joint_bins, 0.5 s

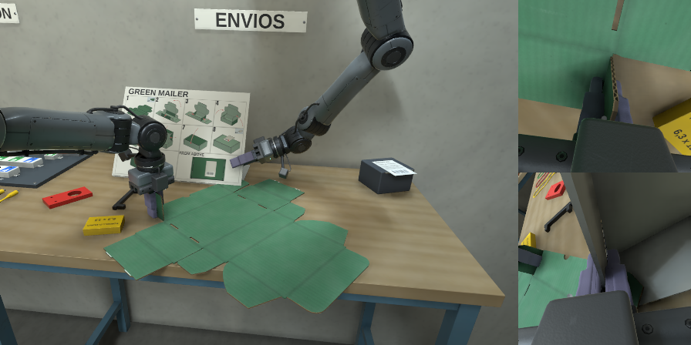R joints 26 47 -77 69 -9 40 61, 420 -196 66, 29 88 -38, 74 -46 -49, 8. L joints -4 16 -42 94 -26 -76 -84, 283 63 17, 7 0 -100, -43 90 -3, 7. Torso joints 689. Base. Camera -491 109 435, 85 -36 -38, -38 -92 3

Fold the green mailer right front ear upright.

128 128 128 128 128 128 128 1 129 127 132 127 125 128 125 0 128 128 128 128
